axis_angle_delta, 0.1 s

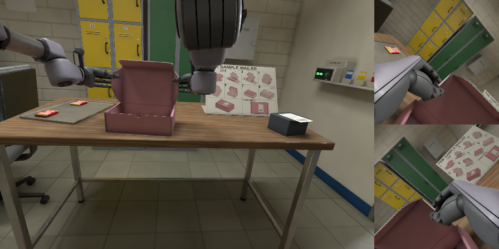R 385 -146 998, 46 87 -17, 88 -47 -2, 10, tips 16 34 125, 22 60 127, 5 60 127, -11 54 122, -29 51 109. L 350 111 999, 68 -72 -17, -72 -69 3, 12, tips 16 -33 125, 22 -60 126, 5 -61 127, -11 -54 123, -29 -51 109. Base. Camera -428 -295 1097, 94 11 -33, 14 -99 6

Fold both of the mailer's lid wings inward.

right position: -0.4 1.3 0.0; rotation: 0.26 0.01 0.97 1.8; gripper: 0.4; thumb: 0.0 0.3 -0.1; index: 0.0 -0.2 -0.1; middle: 0.0 -0.3 -0.2; ring: 0.0 0.1 -0.1; little: 0.0 0.3 0.0
left position: 0.0 -1.2 0.0; rotation: -0.37 -0.26 -0.89 1.8; gripper: 0.4; thumb: 0.0 -0.4 -0.2; index: 0.0 0.3 0.0; middle: 0.0 0.3 -0.2; ring: 0.0 0.0 -0.1; little: 0.0 -0.3 0.0
base: 0.0 0.0 0.0
